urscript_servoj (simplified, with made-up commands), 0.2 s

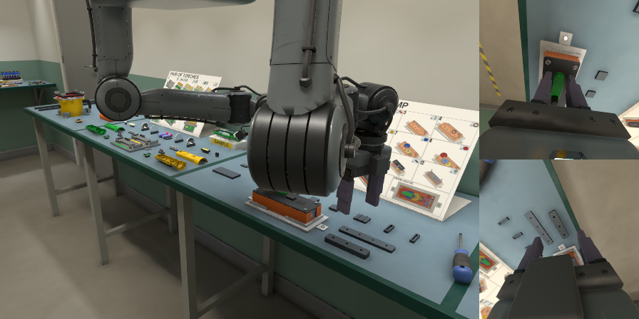R joints -23 13 -18 120 47 -96 83, 270 -239 921, 0 1 -100, -95 31 0, 70. L joints -10 1 -28 98 -14 -86 -48, 313 30 866, 0 -9 -100, 100 0 0, 30. Torso joints 608. Base. Camera -362 -514 1245, 67 66 -34, 70 -71 0
right: servoj([-0.4097, 0.2204, -0.3138, 2.1002, 0.8215, -1.6730, 1.4448])
right: rq_move(65)
left: servoj([-0.1756, 0.0181, -0.4944, 1.7122, -0.2518, -1.5042, -0.8343])
left: rq_move(173)
set_torso([0.608])
set_base([0.000, 0.000, 0.0000])

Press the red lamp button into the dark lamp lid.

left: servoj([-0.1852, 0.0095, -0.4851, 1.7556, -0.2584, -1.5442, -0.8386])
